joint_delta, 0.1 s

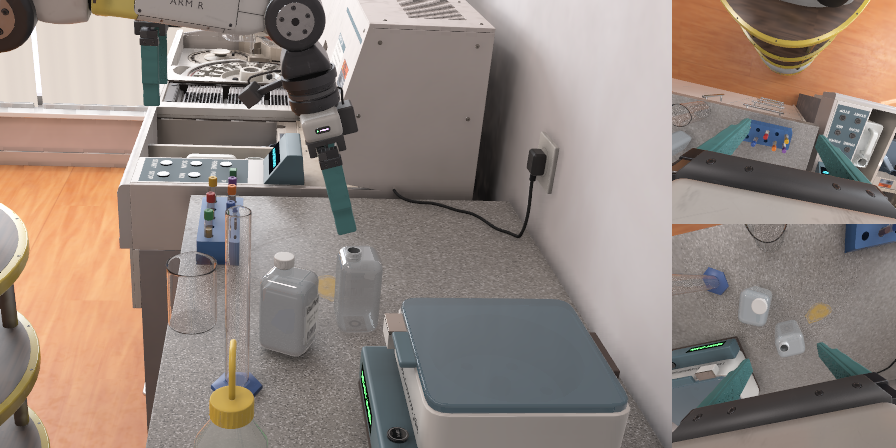R joints 7 40 7 57 -13 67 -2, 783 -238 197, 27 1 -96, -3 100 0, 110. L joints -17 9 0 98 -9 76 19, 507 79 256, 0 0 -100, 0 100 0, 110. Camera 667 -1290 672, 10 90 -43, 100 -8 6

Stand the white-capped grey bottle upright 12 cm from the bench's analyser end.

R507452489515503498522500
